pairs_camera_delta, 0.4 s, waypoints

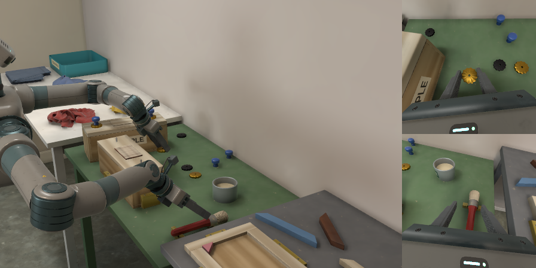R -7 247 1616, 61 50 61, 55 29 -78, 75. L -163 55 2120, 41 64 65, 67 27 -69, 47. Base. Camera 912, -2 -93 -37

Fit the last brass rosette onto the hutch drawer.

R: position x=+12 y=-88 z=+130 rotation rx=-2.5 ry=-14.7 rz=-6.2 grip=-1 | L: position x=-51 y=-79 z=-73 rotation rx=+0.0 ry=+1.5 rz=+1.0 grip=-10 | base forward=+0 left=+0 turn_left=+0.0
